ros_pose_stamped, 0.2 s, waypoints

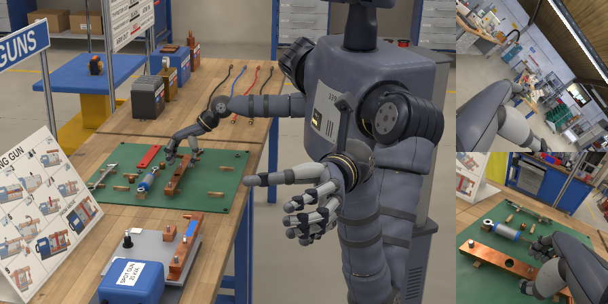R 314 -572 55, 23 21 -95, 85 -51 9, 46, tips 15 16 124, 21 77 125, 4 77 125, -12 78 122, -27 79 109. L 462 489 501, 100 7 4, 8 -99 -11, 96, tips 15 12 123, 21 -106 124, 4 -106 125, -13 -107 122, -28 -104 102. Base. Camera 737 1124 872, -30 -86 -41, -95 33 -1
right_pose: {position: {x: 0.3143, y: -0.5725, z: 0.0553}, orientation: {x: -0.856, y: -0.493, z: -0.151, w: 0.033}}
right_gripper: {position: 0.0460}
right_thumb: {thumb_x: 0.0151, thumb_y: 0.0163, thumb_z: 0.1243}
right_index: {index_x: 0.0208, index_y: 0.0773, index_z: 0.1253}
right_middle: {middle_x: 0.0041, middle_y: 0.0773, middle_z: 0.1252}
right_ring: {ring_x: -0.0125, ring_y: 0.0776, ring_z: 0.1218}
right_little: {little_x: -0.0272, little_y: 0.0795, little_z: 0.1089}
left_pose: {position: {x: 0.4617, y: 0.4885, z: 0.5010}, orientation: {x: -0.694, y: 0.011, z: -0.717, w: 0.066}}
left_gripper: {position: 0.0960}
left_thumb: {thumb_x: 0.0150, thumb_y: 0.0120, thumb_z: 0.1231}
left_index: {index_x: 0.0211, index_y: -0.1056, index_z: 0.1242}
left_middle: {middle_x: 0.0040, middle_y: -0.1062, middle_z: 0.1253}
left_ring: {ring_x: -0.0126, ring_y: -0.1069, ring_z: 0.1215}
left_little: {little_x: -0.0282, little_y: -0.1044, little_z: 0.1022}
base: {forward: 0.0000, left: 0.0000, turn_left: 0.000}

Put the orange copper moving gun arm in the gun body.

right_pose: {position: {x: 0.3169, y: -0.5706, z: 0.0402}, orientation: {x: -0.857, y: -0.492, z: -0.151, w: 0.032}}
right_gripper: {position: 0.0464}
right_thumb: {thumb_x: 0.0152, thumb_y: 0.0160, thumb_z: 0.1243}
right_index: {index_x: 0.0207, index_y: 0.0775, index_z: 0.1253}
right_middle: {middle_x: 0.0040, middle_y: 0.0777, middle_z: 0.1252}
right_ring: {ring_x: -0.0125, ring_y: 0.0774, ring_z: 0.1217}
right_little: {little_x: -0.0272, little_y: 0.0795, little_z: 0.1088}
left_pose: {position: {x: 0.4617, y: 0.4888, z: 0.5009}, orientation: {x: -0.694, y: 0.011, z: -0.717, w: 0.066}}
base: {forward: 0.0001, left: 0.0000, turn_left: 0.000}
